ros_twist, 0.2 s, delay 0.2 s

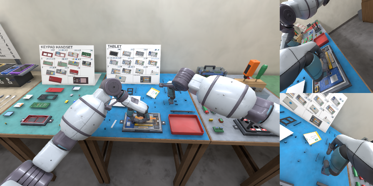R 865 -165 39, 4 -1 -100, 100 -5 4, 14, tips 24 33 134, 26 79 135, 9 55 93. L 690 20 16, -1 -8 -100, 0 100 -8, 0, tips 24 -48 132, 29 -63 134, 9 -56 79. Base. Camera 236 3 557, 80 3 -60, 4 -100 0

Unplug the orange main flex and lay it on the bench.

right_twist: {linear: {x: -0.214, y: 0.073, z: 0.001}, angular: {x: 0.00, y: 0.01, z: -0.13}}
right_gripper: {position: 0.007}
right_thumb: {thumb_x: 0.000, thumb_y: -0.024, thumb_z: -0.007}
right_index: {index_x: -0.002, index_y: -0.002, index_z: -0.005}
right_middle: {middle_x: 0.000, middle_y: 0.000, middle_z: -0.006}
left_twist: {linear: {x: -0.001, y: -0.004, z: -0.007}, angular: {x: 0.00, y: 0.00, z: 0.00}}
left_gripper: {position: 0.001}
left_thumb: {thumb_x: 0.000, thumb_y: 0.000, thumb_z: 0.000}
left_index: {index_x: 0.000, index_y: 0.000, index_z: 0.000}
left_middle: {middle_x: 0.000, middle_y: 0.000, middle_z: 0.000}
cmd_vel: {linear: {x: 0.000, y: 0.000}, angular: {z: 0.00}}
